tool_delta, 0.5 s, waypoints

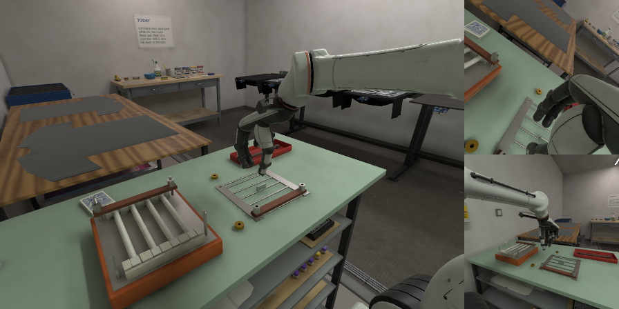R 58 314 602, -1 100 -1, -59 0 81, 39, tips 21 36 177, 33 97 179, 9 97 178, -14 57 93, -30 56 85. Base. Camera 468, -1 42 91, 100 2 0

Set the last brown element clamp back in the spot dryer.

R438467560502499501501t500500500r500500500l500500500 B500500500
